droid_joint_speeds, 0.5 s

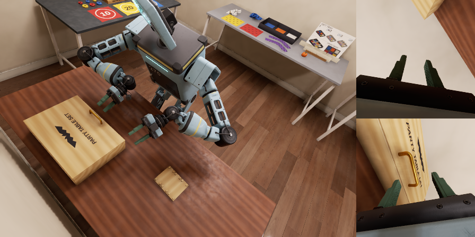R joints 97 29 -101 133 -4 -104 8, 485 -83 147, 94 0 -35, 35 1 94, 70. L joints 66 61 -44 138 10 -61 -76, 544 237 255, 95 -19 -24, -1 77 -63, 41. Torso joints 405. Base. Camera 868 588 1005, -57 -29 -76, -63 75 19

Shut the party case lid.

[0.09, 0.01, 0.24, 0.18, 0.44, -0.14, -0.09, 0.37, 0.00, 0.00, 0.00, 0.00, 0.00, 0.00, 0.00, 0.63, -0.001, 0.000, 0.000, 0.000]
